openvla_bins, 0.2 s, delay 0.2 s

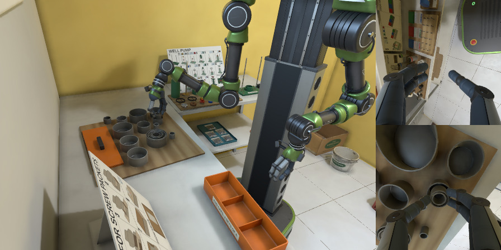R -157 -60 1244, -4 86 51, 59 -39 71, 28, tips 0 -22 145, 12 23 146, -12 23 147. L 371 213 993, -43 87 25, 75 19 63, 40, tips 0 29 145, 12 -28 147, -12 -28 147. Base. Camera 1450, 4 -86 -51

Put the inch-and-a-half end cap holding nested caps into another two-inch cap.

128 128 128 128 128 128 60 128 120 130 128 135 130 128 135 130 128 128 128 128 128 128 80 128 128 128 128 128 128 128 128 128 128 128 128
